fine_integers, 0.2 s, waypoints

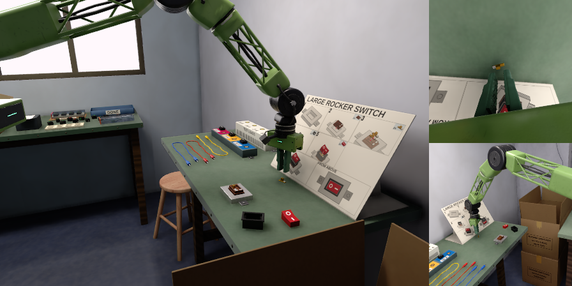R 1054 18 33, 0 0 -100, -54 84 0, 14. Base. Camera 717 -850 422, 12 95 -30, 99 -13 -2
105371,1818,3329,-8780,30157,11,1449,0,0,0

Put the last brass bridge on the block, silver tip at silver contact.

105475,1555,2329,-8774,30157,10,1949,7,-6,-2
